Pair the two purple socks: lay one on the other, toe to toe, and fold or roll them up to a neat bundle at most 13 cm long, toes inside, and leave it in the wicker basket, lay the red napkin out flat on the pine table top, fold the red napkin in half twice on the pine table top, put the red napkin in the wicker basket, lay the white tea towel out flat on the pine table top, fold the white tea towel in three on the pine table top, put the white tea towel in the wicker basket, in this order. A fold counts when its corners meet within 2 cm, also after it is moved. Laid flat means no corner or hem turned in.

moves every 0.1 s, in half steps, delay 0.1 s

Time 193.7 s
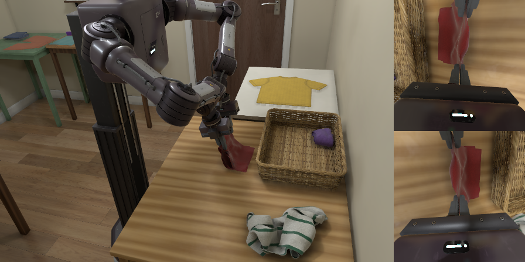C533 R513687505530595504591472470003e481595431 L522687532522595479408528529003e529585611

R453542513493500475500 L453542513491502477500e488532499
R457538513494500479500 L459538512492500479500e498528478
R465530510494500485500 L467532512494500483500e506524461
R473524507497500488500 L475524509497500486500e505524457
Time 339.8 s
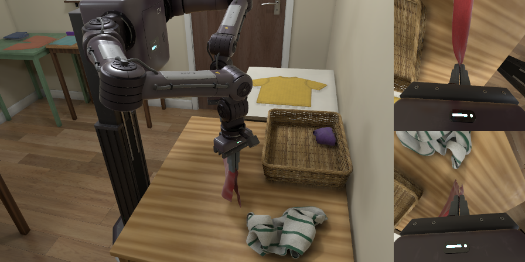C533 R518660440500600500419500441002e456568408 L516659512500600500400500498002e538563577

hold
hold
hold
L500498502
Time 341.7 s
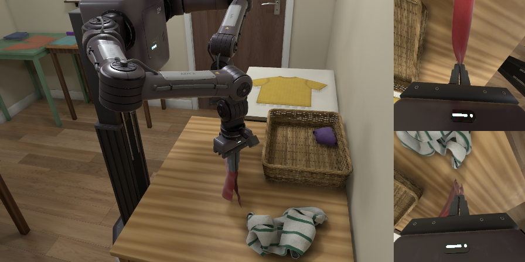C533 R518659440500600500419500441002e456569408 L516659512500600500400500498002e538563577

R490526499 L490526505
R482532500 L482532504
R476530501 L474532505
R466524500 L466526504500498498500
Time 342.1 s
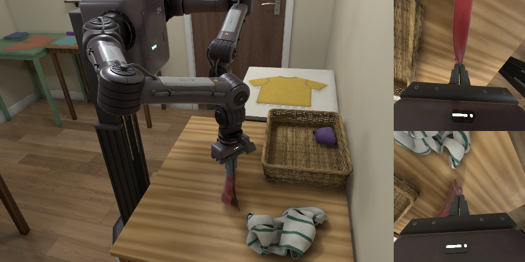C533 R515665440500600500419500441002e454570408 L514665512500600500400500498002e538566575

R460520500498500498500 L460520502
R456520501 L456520503
R456522501500500498500 L454524503502500498500
R454528501500500498500 L454530503
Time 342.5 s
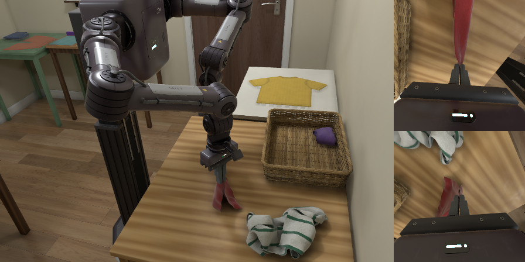C533 R507671439501600500419500441002e448572406 L505670512501600499400501497002e537571572

R450536501500500496500 L452538501500500498500e488526467
R448544500500500496500 L450546501500500496500
R448550500500500496500 L446550502500500496500
R448554500499500494500e472506499 L446554502500500496500
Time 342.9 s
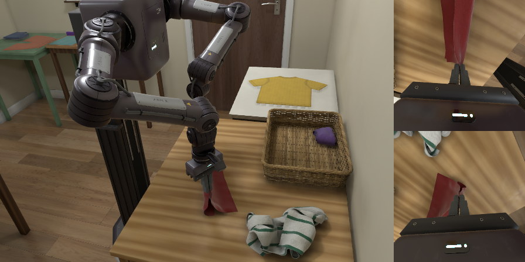C533 R496680439503600500419502441002e440574405 L494680512503600500400503497002e534577564

R448556502499500494500 L448556504501500494500
R450552501 L450554503
R450548499502500496500 L452548501500500496500
R456542499 L456544501500500496500
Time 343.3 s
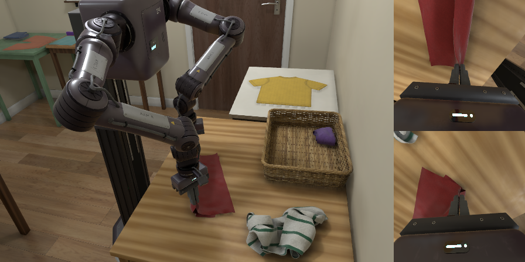C533 R484692439506600500420505441002e433576404 L483692512507600500400507497002e528587556

R458538500500500496500 L458538502500500496500
R466530500 L464532502
R470524501500500496500 L470524503500500498500e478538498
R480516502 L480516502e482532504
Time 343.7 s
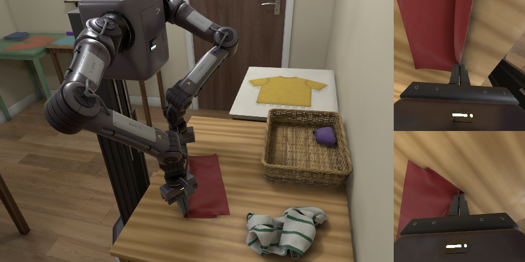C533 R476700439509600500420507441002e428577405 L475700511509600500400509498002e522595550

R486508501 L488510503
R494504501 L494504503
hold
hold
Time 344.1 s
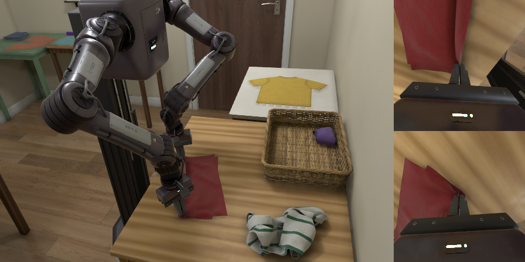C533 R474702439510599500420508441002e426578405 L472702511510600500400510498002e520600551

R498500500500500500522
hold
hold
hold
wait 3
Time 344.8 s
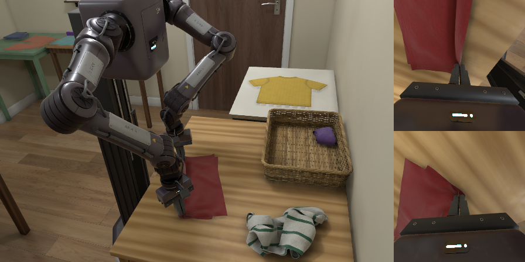C533 R474702439510599501420509441002e426577405 L472702511510600500400510498002e520600551

hold
hold
hold
R498498504
R488498503
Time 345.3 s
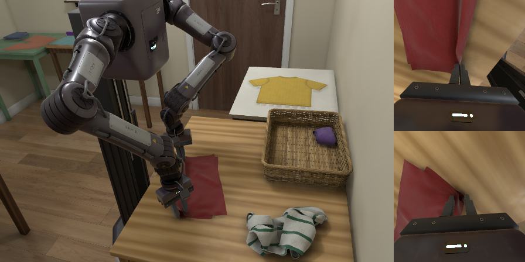C533 R474702438510600501420508441024e426578405 L473702511510600500400510498002e520600551

R476496503
R468494501
R466488500
R468478501
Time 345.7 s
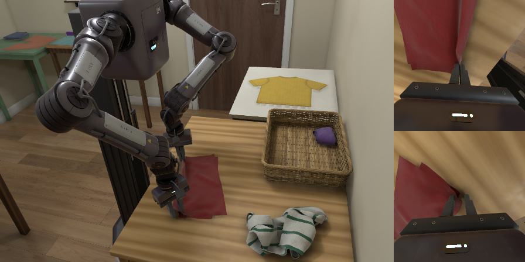C533 R469702439510600501420508441024e423576405 L473702511510600500400510498002e520600551

R474466503
R490452503
R504444502
R508452501
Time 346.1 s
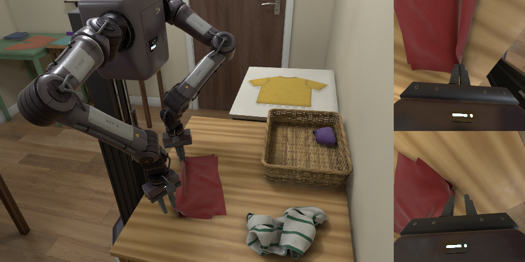C533 R465694439510599501420508441024e415571405 L472702511510600500400510498002e520600551

R508468501498498500500
R504484502498480500500
R500494502496458500500
R498500502492434501500
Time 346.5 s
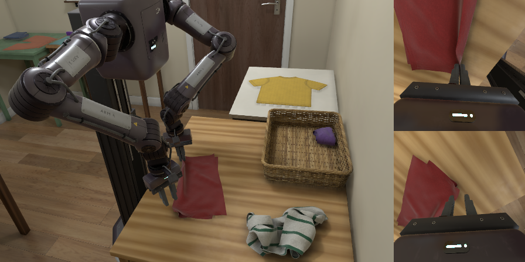C533 R466687438510599500424508436024e411568406 L473702511510600500400510498002e520600551

R498500504492416499500
R500498502492408499500
R500498502490406499500
R498498502490406499500
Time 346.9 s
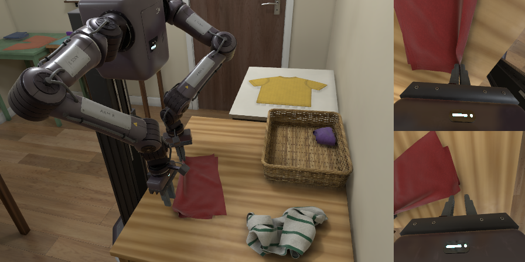C533 R466687438510599501473503404024e411568406 L473702511510600500400510498002e520600551

R498498502490406501500
R498500502490406501500
R500500502490408499500
R500498502490408499500
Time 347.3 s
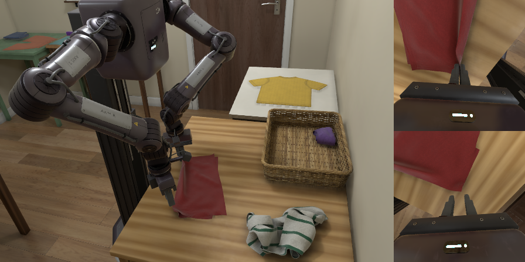C533 R466687438509600500543496410024e412569405 L473702511510600500400510498002e520600551

R498498502490406499500
R498498504490406499500
R498498502492410499500
R500498502492426499500
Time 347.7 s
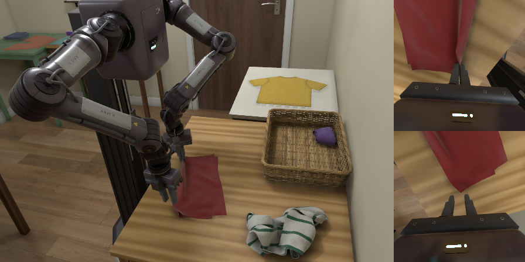C533 R466687438510599500591491460024e411569406 L473702511510600500400510498002e520600551

R500500502494446501508
R510504503497470506500e535510492
R522508502499492512513e557516490
R526508499499500514500e561518491
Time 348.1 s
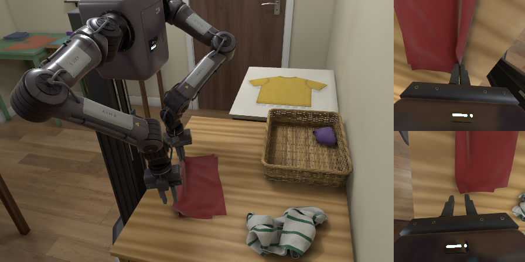C533 R467688439508600501600492502031e414570405 L472702511510600500400510498002e520600551

R516508502499500512500e548518497
R508502503
hold
hold
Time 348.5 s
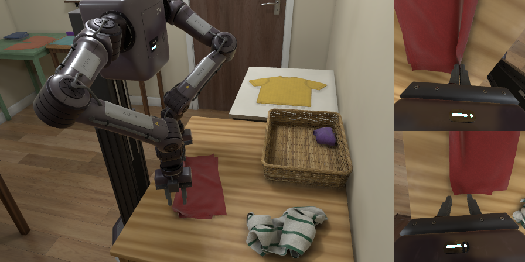C533 R472689438500600500600500502037e424573404 L473702511509600500400509498002e520600551

hold
hold
hold
hold
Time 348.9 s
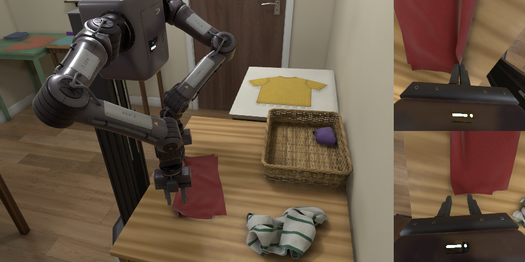C533 R471689439501600500600499502037e424573404 L472702511510600500400510498002e520600551

hold
L498500502500500498520
hold
L498498502
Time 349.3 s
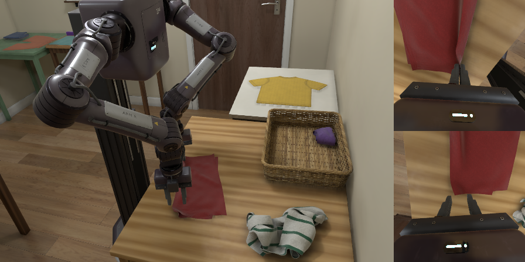C533 R471689439501600500600499502037e424573404 L472702511510599500401510498002e519600551

hold
hold
hold
R502498504 L498496502
R511498505 L498482502
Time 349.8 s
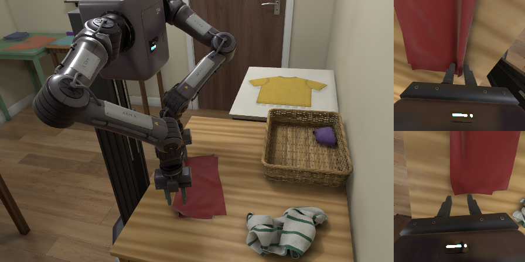C533 R471689439501600500600499502037e424573404 L472702511510599500401510498022e519600551

R523496506 L500468502
R535494508 L504458502
R543494509 L510454501500498502503
R552496513 L528464499500498504500
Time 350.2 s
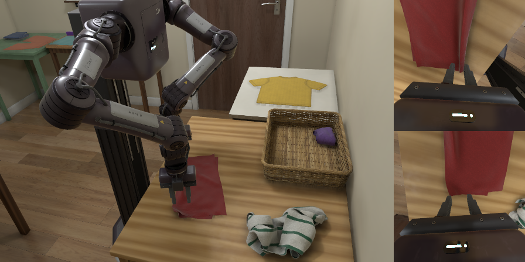C533 R476689439501600500600499502037e428574404 L473696511510599500401510498022e521598551

R562500514500498500503 L548478499501498506508
R570504517 L566488497499498506500e532468539
R574504516500496500500 L576496494499498508503
R572504516 L576500494499496508500
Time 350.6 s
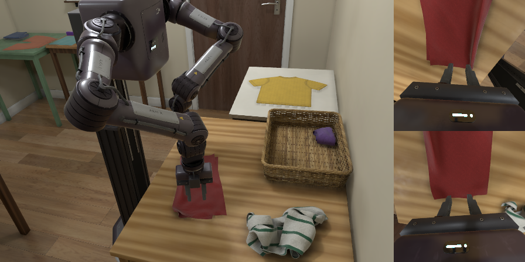C533 R490689442500600500600500503037e440577405 L483690510506600500400506496030e527592557

R564504515498498500500 L568502495499496508500
R545502511 L548500497
R527502507500498500500 L530498499500500502500
R513500505 L512498501
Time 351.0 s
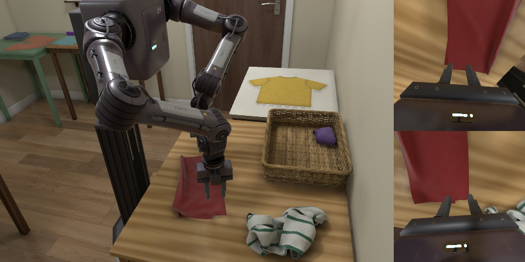C533 R504690445500600500600500505040e453580409 L498690509501600500400501494033e532588565

L502500500
L498500502
hold
R498500502 L500502504
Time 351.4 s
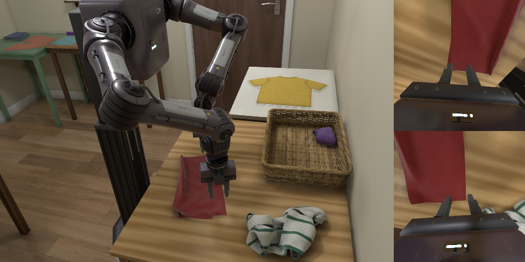C533 R506691445500600500600500506040e454581410 L499690508500600500400500494033e532588566

R500516502 L498516502
R500536502 L498534502500500500503
R500546502 L498544500e491518491
R502546502e520520514 L498544500
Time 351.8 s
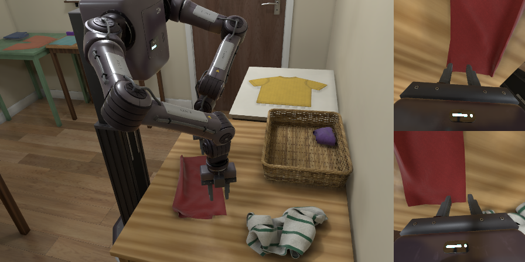C533 R506695445500600500600500506040e455583411 L499694509500600500400500494033e531590565

R500538502e517514512 L498536502
R498526502 L498526502
R498516502 L498516502
R498510502 L498510502
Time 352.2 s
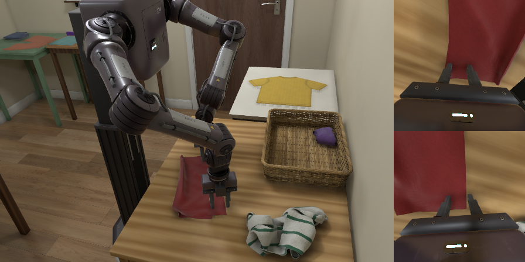C533 R506704445500600500600500506040e458586413 L499703508500600500400500494036e529593564

hold
hold
hold
R498506502500500498460 L500500502500500500490
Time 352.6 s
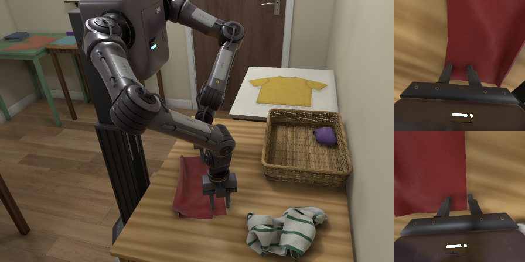C533 R506704445499600500600501506040e459587413 L499704508500600500400500494036e528594563

L500500502498498500490
L500500502498498500490
L500500502500500500500
L498500502500500500490
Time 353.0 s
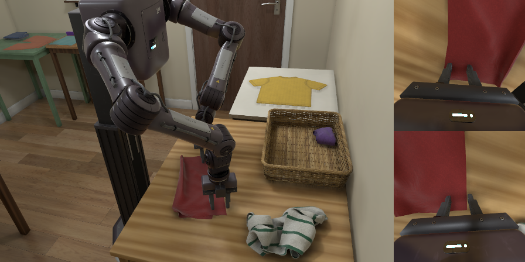C533 R506704445499600500600501506040e459587413 L499704508500600499400500493031e529594564

L498500500500500500490
L498500500500500500490
L500500502500500500490
L500500502
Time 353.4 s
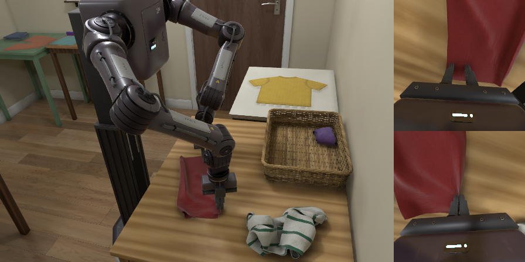C533 R506704445500600500600500506002e459587413 L499704508501600500400500493026e528594564

L500500502500500502492
L498500502500500502492
L498500502500500500492
hold
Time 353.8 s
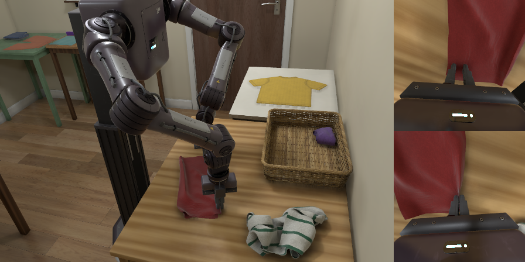C533 R506704445500600500600500506002e459587413 L499704508500600500400500493016e529594564

hold
L500500500500500500495
hold
hold
hold
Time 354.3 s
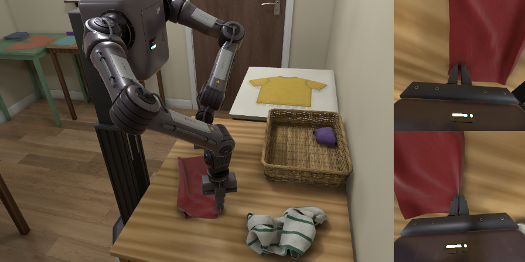C533 R506704445500600500600500506002e459587413 L499704508500600500400500493007e528594564

hold
hold
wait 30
R500498502 L498494502
R500486502 L498482502
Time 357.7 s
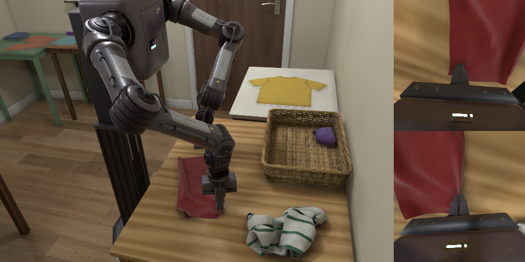C533 R506704445500600500600500506002e459587413 L499704508500600500400500493000e528594564

R498472502 L500470502
R498460502 L498464502
R498464502 L496468504
R498474502 L498478502
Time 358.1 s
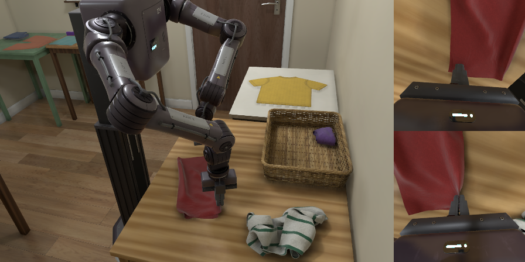C533 R506699445500600500600500506002e457584412 L500699508500600500400500493000e530592565

R498486502 L500488502
R500494502
hold
hold
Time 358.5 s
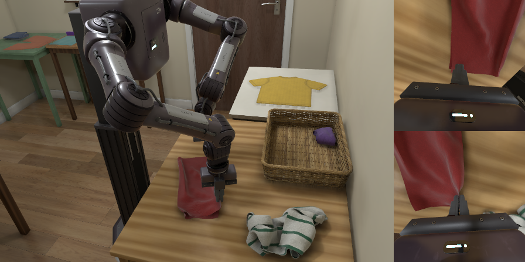C533 R506696445500600500600500506002e456583411 L499695508500600500400500493000e531590565

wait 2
L496500500500502500509
L496502500500502500519
L496504500500502500500
L494506499500504500531
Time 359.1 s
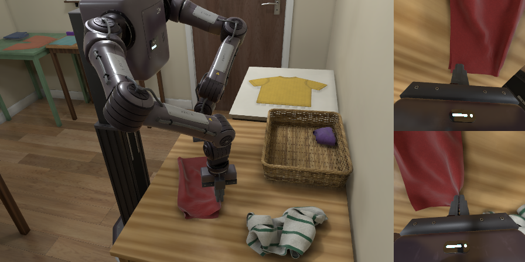C533 R506696445500600500600500506002e456583411 L499696508500600500400500494000e531591565

L492506499
L494504501498502500527
L496506500498502500500
R498498502 L496512500500502500500
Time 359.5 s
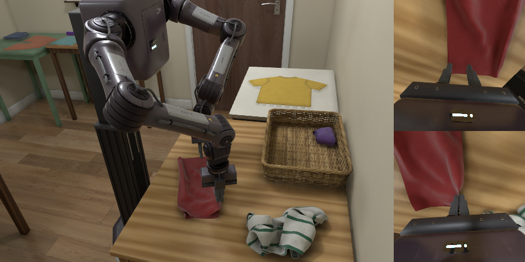C533 R506696445500600500600500506002e456583411 L498697508500600500400500496040e530591564

L496518500e495504487
L496522500500502500500
L498524502
L498522502500500500503
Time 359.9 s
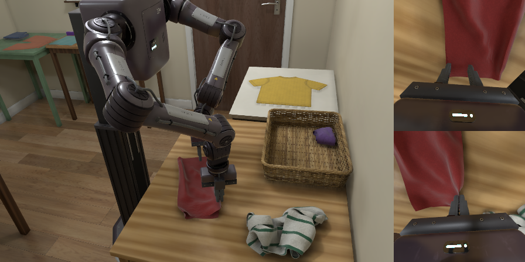C533 R506696445500600500600500506002e456583411 L497701507500600500400500498041e529593562

L498516502
L498510502
L500508504500500500490
L500506504500500500490
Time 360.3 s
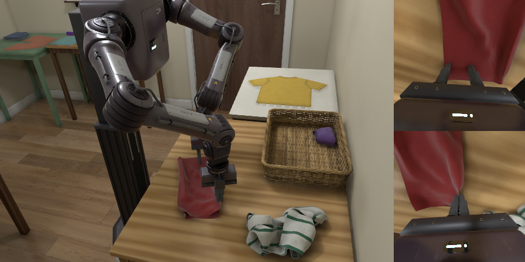C533 R506695445500600500600500506002e456583411 L497704507500600500400500498043e528595562

L500506504500500500490
hold
L498506504500500500490
L498506504500500500490
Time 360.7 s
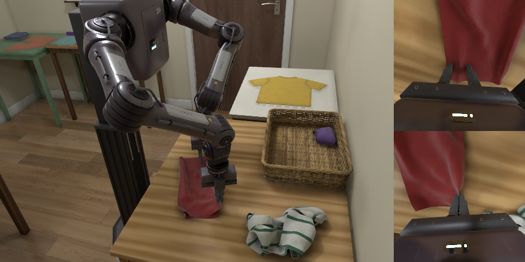C533 R506696445500600500600500506002e456583411 L497704507500600500400500498034e528595562

L496506504500500502490
L498506504500500502490
L498506504500500500491
L496506504500500500493
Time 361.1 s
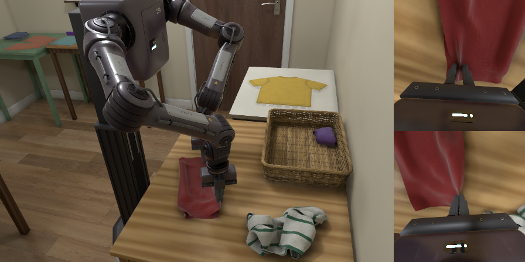C533 R506696445500600500600500506002e456583411 L498704507500600500400500498015e528595562

hold
L496506504500500502495
hold
hold
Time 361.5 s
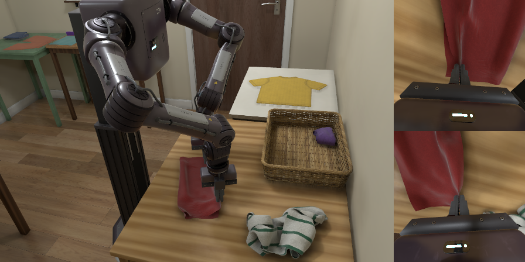C533 R506696445500600500600500506002e456583411 L497704507500600500400500498002e528595562

hold
L496496504
L496486504
L500472504
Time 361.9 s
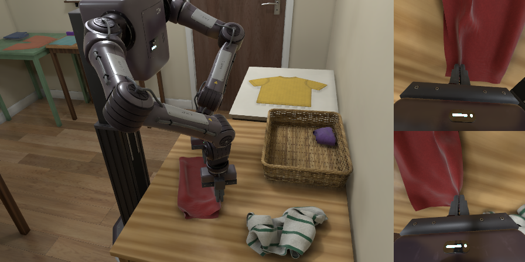C533 R506696445500600500600500506002e456583411 L497704507500600500400500498002e528595562

L500464502
L498466502
L498472502
L498478502
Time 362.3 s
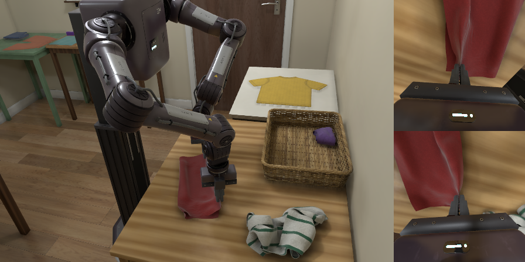C533 R506696445500600500600500506002e456583411 L497697507500600500400500498002e530592563

L498486502
hold
hold
hold
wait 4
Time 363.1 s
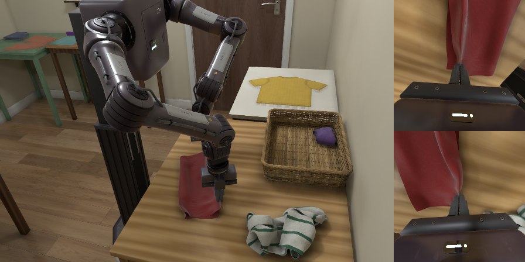C533 R506696445500600500600500506002e456583411 L497694507500600500400500498002e530590564

hold
R500468502 L500472502e508480501
R500438504 L502442504e515464506
R505422508500502498500 L511426509498502498500e518458516
R511416513500504498500 L524422516498504498500e521452526
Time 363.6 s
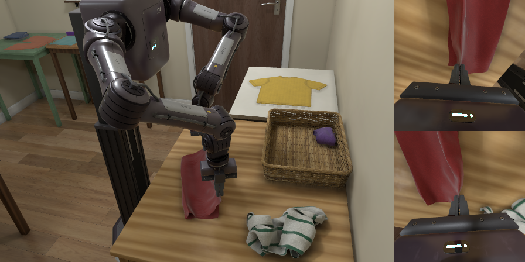C533 R507687445501600500600499506002e454580410 L498686507500600500400500498002e532586564

R520420518500508498500 L541424522500506496500
R529426525502510498500 L555428526500510496500
R531430529502512496500 L563432529498510496500e518442554
R533434531501512494500 L566434531498510496500e513426551
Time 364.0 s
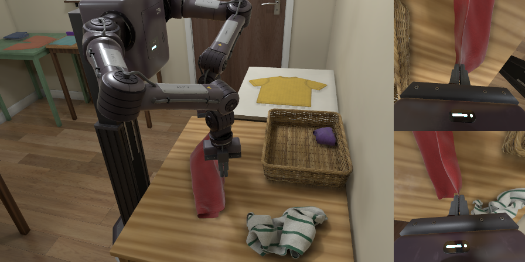C533 R512670449503600501600497499002e454574408 L508670512503600498400503504002e537575572

R534436533501512494500e514490502 L566436531497512494500e507424551
R534436533502512496500e536468512 L568436531497512494500e502438558
R534438535502512496500e544448515 L570438531497512494500
R538438534501514494500 L572440533497512494500
